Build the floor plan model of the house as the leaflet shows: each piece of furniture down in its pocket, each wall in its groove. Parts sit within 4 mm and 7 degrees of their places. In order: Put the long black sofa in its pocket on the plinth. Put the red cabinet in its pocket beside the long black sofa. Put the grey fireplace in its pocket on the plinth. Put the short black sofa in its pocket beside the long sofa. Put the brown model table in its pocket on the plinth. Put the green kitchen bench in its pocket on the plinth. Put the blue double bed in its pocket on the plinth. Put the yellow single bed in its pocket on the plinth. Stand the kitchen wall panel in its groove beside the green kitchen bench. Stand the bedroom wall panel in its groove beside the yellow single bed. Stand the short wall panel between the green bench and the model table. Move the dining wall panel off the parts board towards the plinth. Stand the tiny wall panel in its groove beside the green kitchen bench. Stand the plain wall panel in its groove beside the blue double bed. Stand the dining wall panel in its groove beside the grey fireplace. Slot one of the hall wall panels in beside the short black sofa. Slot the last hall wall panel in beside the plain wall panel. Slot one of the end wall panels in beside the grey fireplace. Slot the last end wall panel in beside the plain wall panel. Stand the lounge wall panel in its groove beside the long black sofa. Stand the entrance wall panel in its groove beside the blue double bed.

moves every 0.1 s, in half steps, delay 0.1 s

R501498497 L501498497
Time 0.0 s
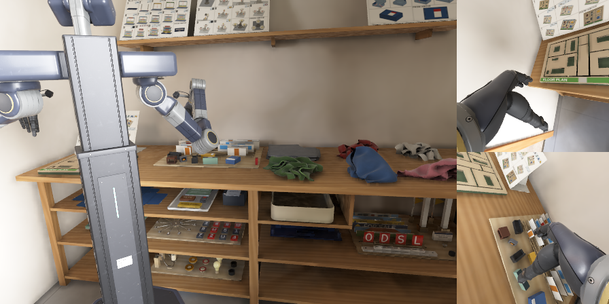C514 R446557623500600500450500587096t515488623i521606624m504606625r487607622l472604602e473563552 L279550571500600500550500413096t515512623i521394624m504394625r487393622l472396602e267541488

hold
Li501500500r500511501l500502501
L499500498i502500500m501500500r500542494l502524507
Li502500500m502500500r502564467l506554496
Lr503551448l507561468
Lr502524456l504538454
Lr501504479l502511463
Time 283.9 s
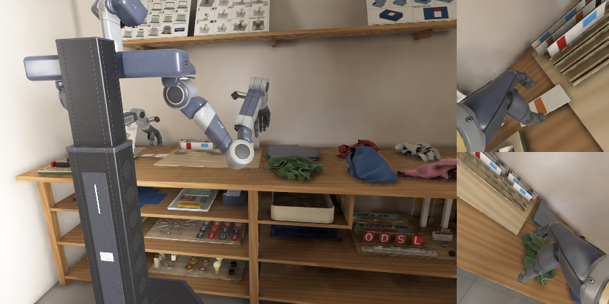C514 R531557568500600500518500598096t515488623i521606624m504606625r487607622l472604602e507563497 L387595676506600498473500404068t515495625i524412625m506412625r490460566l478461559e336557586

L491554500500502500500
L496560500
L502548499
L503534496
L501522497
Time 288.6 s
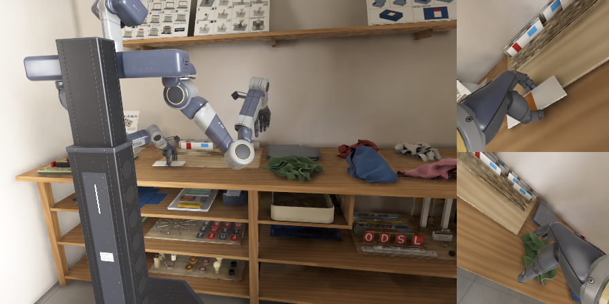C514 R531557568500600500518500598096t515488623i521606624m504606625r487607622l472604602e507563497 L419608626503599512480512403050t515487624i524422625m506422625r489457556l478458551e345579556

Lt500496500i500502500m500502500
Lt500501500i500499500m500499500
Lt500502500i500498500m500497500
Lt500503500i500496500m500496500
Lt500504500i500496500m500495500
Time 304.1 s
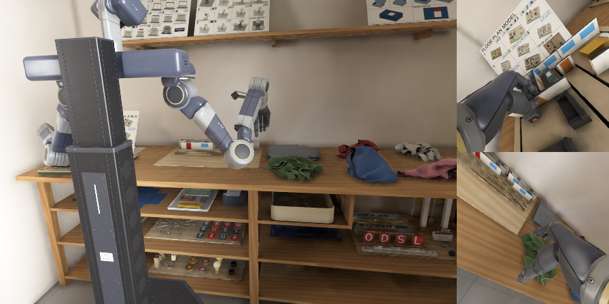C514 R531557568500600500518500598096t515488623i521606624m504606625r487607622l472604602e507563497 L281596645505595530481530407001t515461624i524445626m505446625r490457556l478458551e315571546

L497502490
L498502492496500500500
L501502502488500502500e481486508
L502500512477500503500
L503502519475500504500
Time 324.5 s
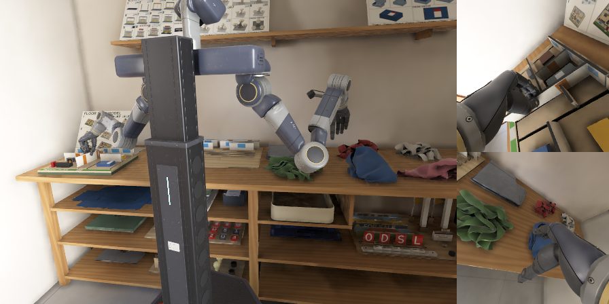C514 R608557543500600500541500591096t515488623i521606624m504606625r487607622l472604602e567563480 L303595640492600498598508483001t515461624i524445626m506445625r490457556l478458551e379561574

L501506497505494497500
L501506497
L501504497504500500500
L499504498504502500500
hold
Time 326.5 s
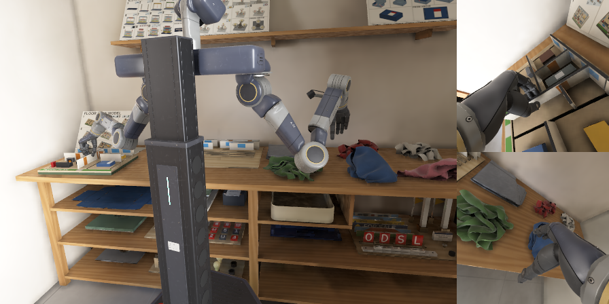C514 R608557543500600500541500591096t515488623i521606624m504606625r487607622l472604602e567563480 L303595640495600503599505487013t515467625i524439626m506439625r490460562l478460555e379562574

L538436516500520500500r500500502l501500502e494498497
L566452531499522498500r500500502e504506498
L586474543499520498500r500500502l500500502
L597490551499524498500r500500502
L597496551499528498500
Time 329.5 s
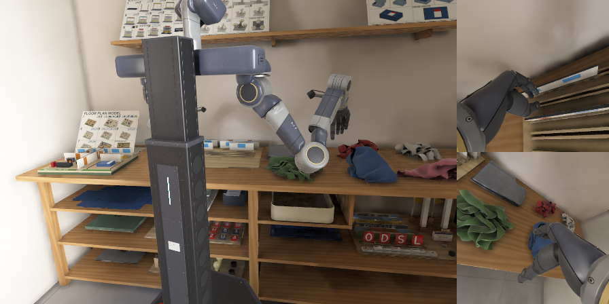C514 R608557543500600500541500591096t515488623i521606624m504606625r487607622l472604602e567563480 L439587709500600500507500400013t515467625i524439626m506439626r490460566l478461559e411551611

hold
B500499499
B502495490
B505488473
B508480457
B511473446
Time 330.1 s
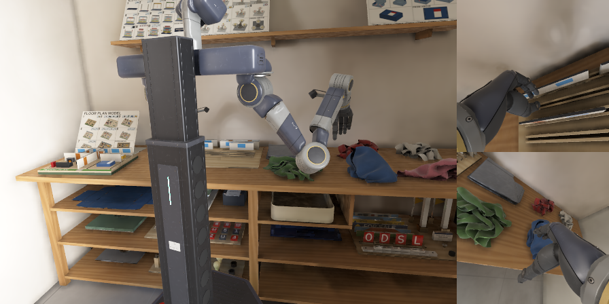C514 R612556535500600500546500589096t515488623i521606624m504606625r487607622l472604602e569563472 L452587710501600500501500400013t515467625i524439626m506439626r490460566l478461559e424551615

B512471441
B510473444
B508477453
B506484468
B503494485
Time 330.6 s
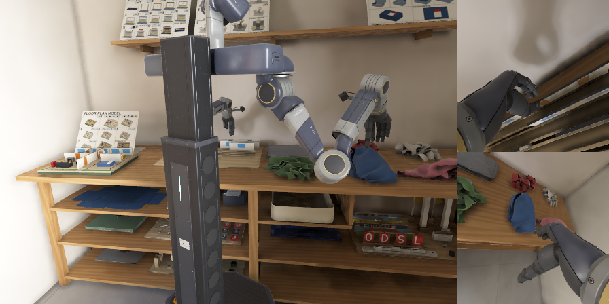C514 R630558505499600500562500578096t515488623i521606624m504606625r487607622l472604602e574563454 L506587707500600500482500402013t515467625i524439626m506439626r490460566l478461559e455551619

hold
hold
hold
hold
hold
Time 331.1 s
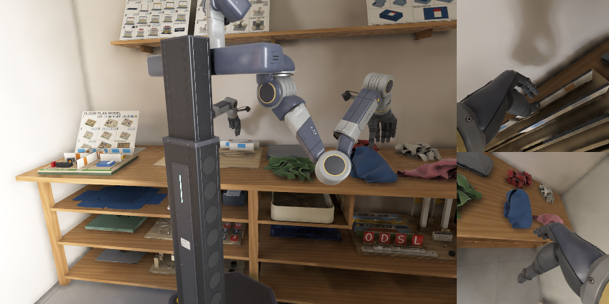C514 R630557502500600500564500577096t515488623i521606624m504606625r487607622l472604602e574563451 L512587707500600500480500402013t515467625i524439626m506439626r490460566l478461559e459551619

hold
hold
hold
hold
L499498498e517508493
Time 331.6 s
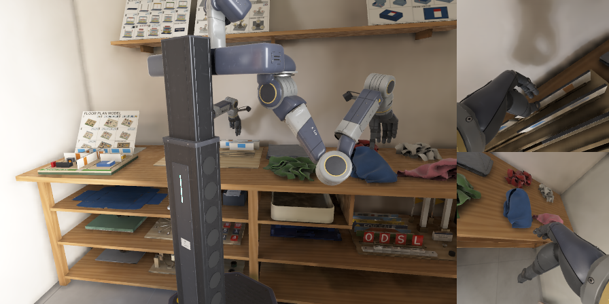C514 R631557501500600500564500577096t515488623i521606624m504606625r487607622l472604602e574563451 L512587706500600500480500402013t515467625i524439626m506439626r490460566l478461559e459551619

Le527516488
Le527516488
Le528512489
hold
hold
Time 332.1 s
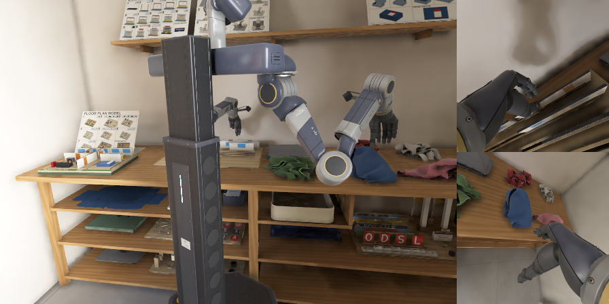C514 R631557501500600500564500577096t515488623i521606624m504606625r487607622l472604602e574563451 L513587706500600500480500402013t515467625i524439626m506439626r490460566l478461559e465554616

hold
L497522504
L499546507
L500548504
L498536501500500500500
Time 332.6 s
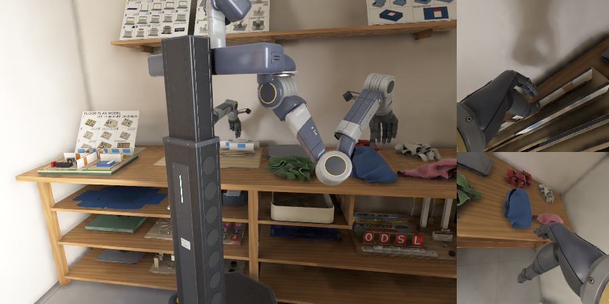C514 R631557501500600500564500577096t515488623i521606624m504606625r487607622l472604602e574563451 L512592707500600500480500402013t515467625i524439626m506439626r490460566l478461559e466555616

L497524499
L497516499
L497508499
hold
L499500498
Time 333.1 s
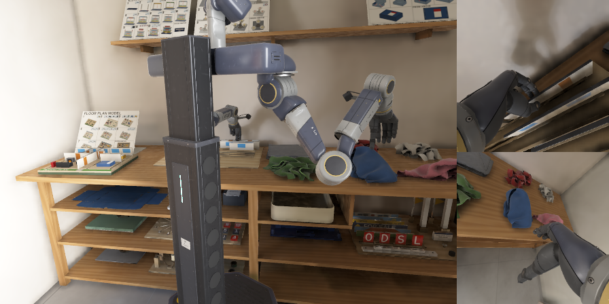C514 R631557501500600500564500577096t515488623i521606624m504606625r487607622l472604602e574563451 L512599707500600500480500402013t515467625i524439626m506439626r490460566l478461559e466556615

Lt500495500i500505500m500505500
Lt500494500i500506500m500506500
Lt500494500i500506500m500506500
Lt500494500i500506500m500506500
Lt500498499i499502499m500502499
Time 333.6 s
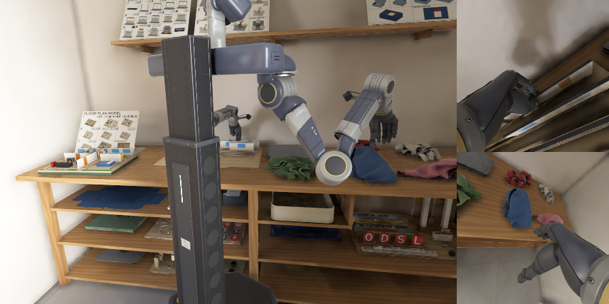C514 R631557501500600500564500577096t515488623i521606624m504606625r487607622l472604602e574563451 L512599707500600500480500402003t515463625i525444626m507445626r490460566l478461559e466556615

Lt501492497i499504498m500503498r500500499
Lt502487495i498505497m499504497r500500497l501500497
Lt502485495i498506498m499506497
Lr500500497
Li499507497r500500497l501500498
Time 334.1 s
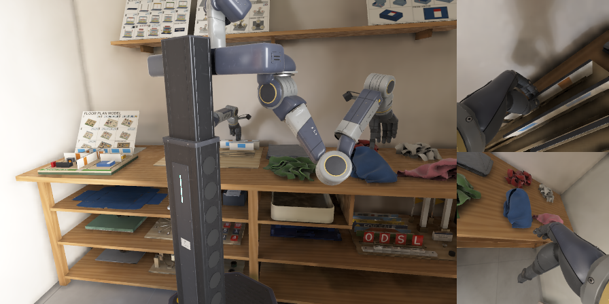C514 R631557501500600500564500577096t515488623i521606624m504606625r487607622l472604602e574563451 L512599707500600500480500402001t515461624i524445626m506445626r490460563l479460557e466556615

Li499508497l501500498
Lr500500497l500500498
hold
L497496499r500499497l500500498
L497482499
L499464498
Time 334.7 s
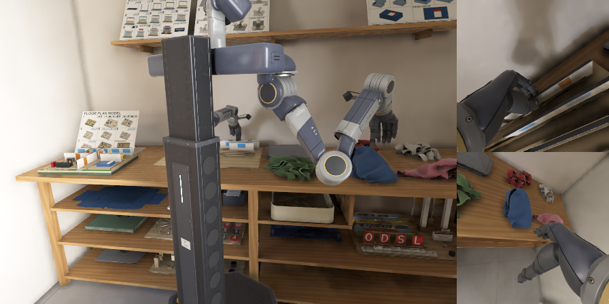C514 R631557501500600500564500577096t515488623i521606624m504606625r487607622l472604602e574563451 L512599707500600500480500402001t515461624i524445626m506445625r490460559l479460554e466556615

L499436498r500499498l500499498
L495414498500498500500
L472414490500492500500
L444430480500484500500r499499499l500499499
L419458471498482501500
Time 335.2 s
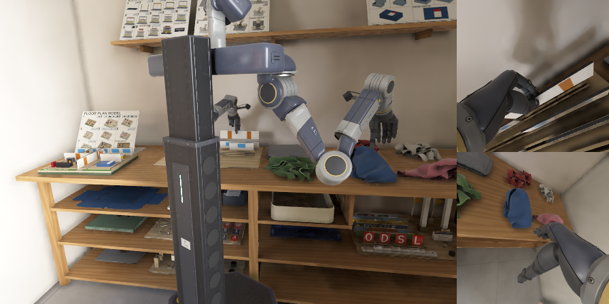C514 R631557501500600500564500577096t515488623i521606624m504606625r487607622l472604602e574563451 L510581707500600500483500402001t515461624i524445626m506445625r490459557l478459551e465553617

L404482465498484501500
L397496464498484501500
L396500462498482501500
L396500462498480501500
L398502461498478501500
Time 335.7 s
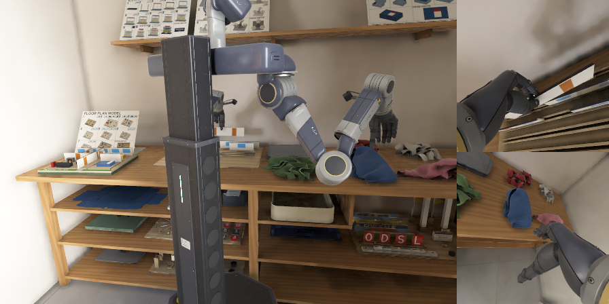C514 R631557501500600500564500577096t515488623i521606624m504606625r487607622l472604602e574563451 L484575698499600500499500400001t515461624i524445626m506445625r490458556l478459551e454562610

L398502461498478501500
L397500464498480501500
L397500464499480503500
L397500464501480502500
L399500463500480500500e472514472
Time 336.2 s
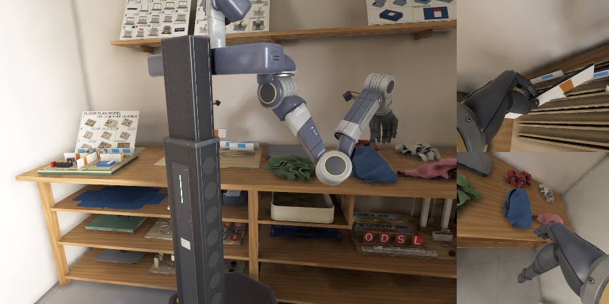C514 R631557501500600500564500577096t515488623i521606624m504606625r487607622l472604602e574563451 L453576687498600500521500402001t515461624i524445625m506445625r490458556l478459551e445570599

L399500463498480501500e471510475
L399500463498480501500
L399500463498480501500
L399498463499480503500t500487495i498507498r500499500
L399498463499480503500
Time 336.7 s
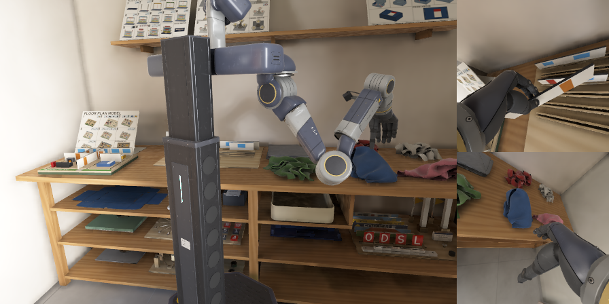C514 R631557501500600500564500577096t515488623i521606624m504606625r487607622l472604602e575563451 L428576678498600499538500408001t515461624i524445625m506445625r490458556l478459551e440572593

L399500463500480500500
L399500463500480500500
L397498464500480500500
L397498464498480501500e470492491
L399498463499480503500
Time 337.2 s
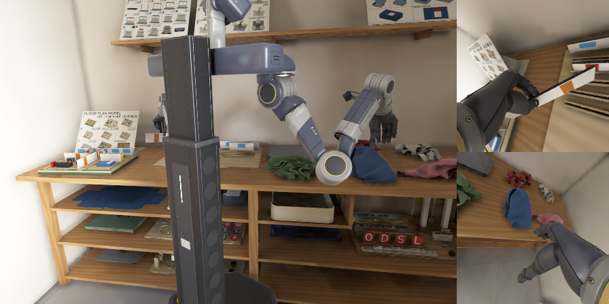C514 R631557501500600500564500577096t515488623i521606624m504606625r487607622l472604602e575563451 L399576668498600498555500417001t514461624i524446626m506445625r490457556l478459551e434572590

L399498463501480502500
L399500463500478500500
L399498463498478501500
L399498463499480503500
L399498463501480502500
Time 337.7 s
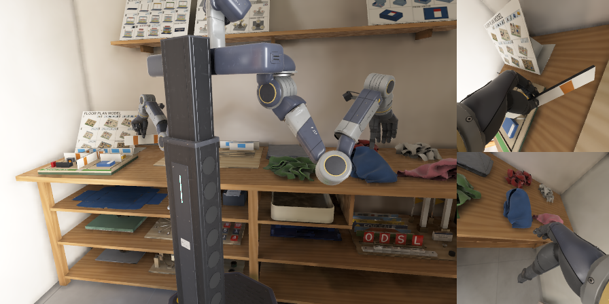C514 R631557501500600500564500577096t515488623i521606624m504606625r487607622l472604602e574563451 L371576658498600497571499430001t514461624i524446626m506445625r490457556l478459551e426568589

L401498462501480502500
L398498461499480503500e458472497
L398498461498480501500e455468497
L399498463500480500500
L399498463501480502500
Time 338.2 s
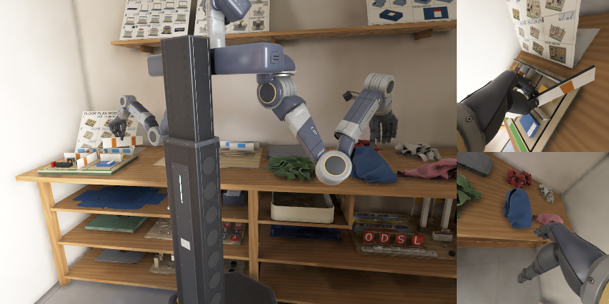C514 R631557501500600500564500577096t515488623i521606624m504606625r487607622l472604602e575563451 L343576648498600495583499445001t514461624i524446626m506445625r490457556l478459551e415561589

L401498462501482502500e465454512
L407504466501484502500
L417510472499486503500
L442514476499486503500
L471514488501490502500
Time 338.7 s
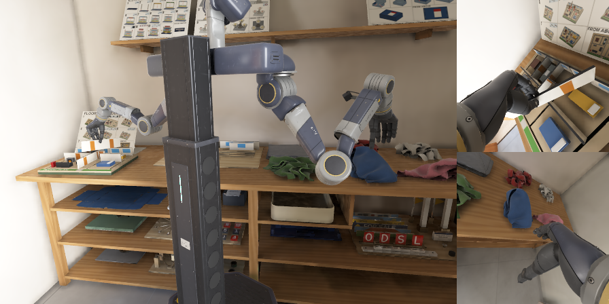C514 R631557501500600500564500577096t515488623i521606624m504606625r487607622l472604602e574563451 L316577639499600495591499459001t514461624i524446626m506445625r490457556l478459551e404547591

L489508497501494502500
L497502499
hold
hold
hold
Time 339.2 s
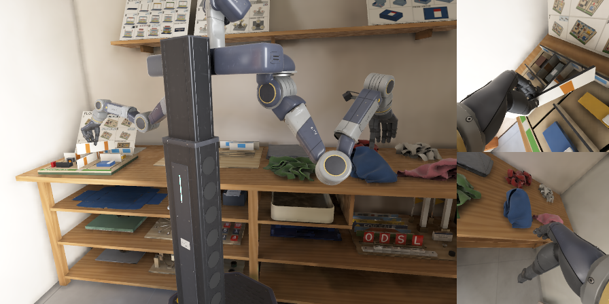C514 R631557501500600500564500577096t515488623i521606624m504606625r487607622l472604602e574563451 L312580637499600495593500464001t514461624i524446626m506445626r490457556l478459551e402545591

L503498496506498503500
L503498494512494505500
L504498491514494504500
L504496491514494504500e518524500
L501502493508496502500e514516506
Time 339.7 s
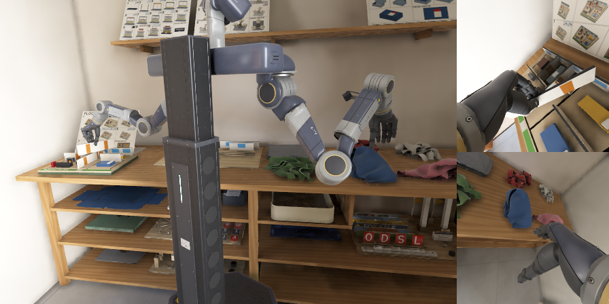C514 R631557501500600500564500577096t515488623i521606624m504606625r487607622l472604602e575563451 L312580637495600503594506468001t514461624i524446626m506445626r490457556l478459551e404549589

L501508497
L502518499
L500526500500498500500
L501524497500492500500
L505516497500486500500
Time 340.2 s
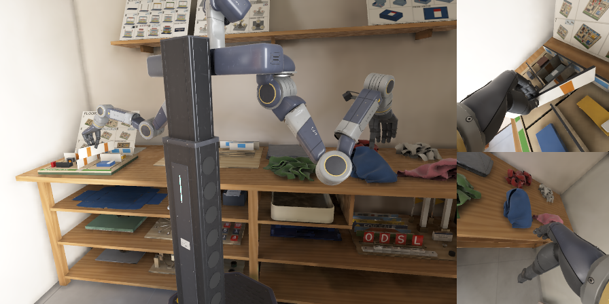C514 R631557501500600500564500577096t515488623i521606624m504606625r487607622l472604602e575563451 L313584636495600505595507470001t514461624i524446626m506445626r490457556l478459551e407553590

L506512499500484500500
L505514497499484498500
L504524498496484497500
L503530501496488497500
L503522501499494498500
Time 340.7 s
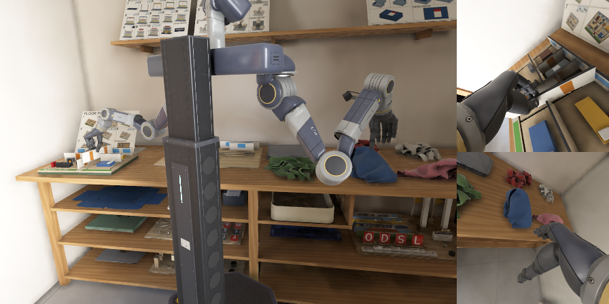C514 R631557501500600500564500577096t515488623i521606624m504606625r487607622l472604602e575563451 L314590636495600503599505485001t514461624i524446626m506445625r490457556l478459551e408554591

L502514499499498498500
L501508497500498500500
L501502497500498500500
L502502499500496500500
L502500499500496500500
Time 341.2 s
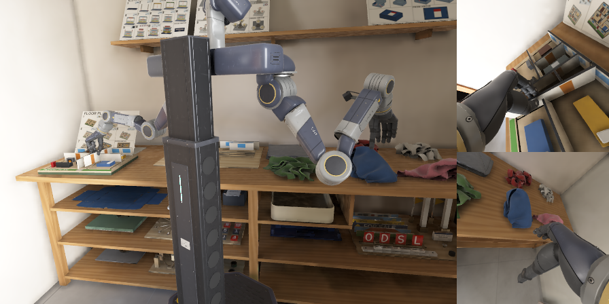C514 R631557501500600500564500577096t515488623i521606624m504606625r487607622l472604602e575563451 L314594636496600502599504488001t514462624i524446626m506445626r490457556l478459551e409554591

L502500499500496500500
L502500499500496500500
L504500498500496500500
L503498496500494500500
L501498497500494500500
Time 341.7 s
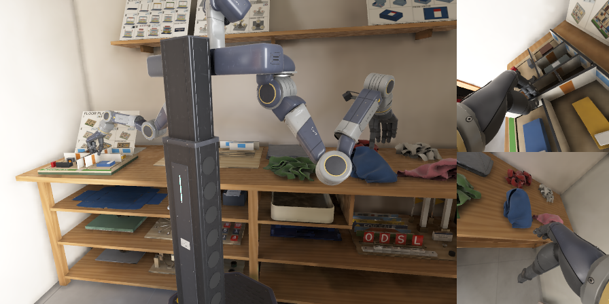C514 R631557501500600500564500577096t515488623i521606624m504606625r487607622l472604602e575563451 L315594636496600502600504492001t514462624i524446626m506445626r490457556l478459551e409554592

L502498499500496500500
L502500499500496500500
L501500497500496500500
L501502497503500501500t502487496i499507497
L499504498505504502500
